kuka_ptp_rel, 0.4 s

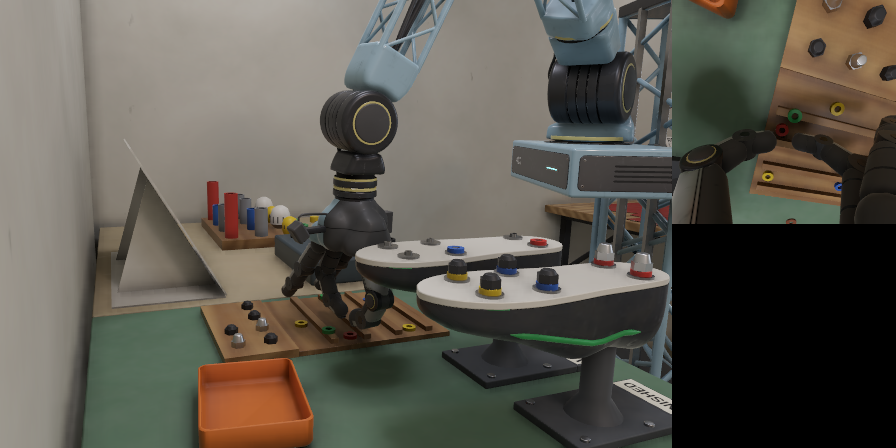R joints -52 44 -15 112 18 26 80, 526 381 37, 3 -4 -100, 58 -82 5, 18, tips 0 -21 158, 30 123 159, 0 20 161, -30 124 158. Torso joints 541. Camera 526 1162 316, 2 -98 -18, -100 -3 1

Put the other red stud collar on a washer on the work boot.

PTP_REL {A1 0.49, A2 1.70, A3 0.74, A4 -0.23, A5 0.54, A6 -1.57, A7 -0.34}
GRIP(18.0)
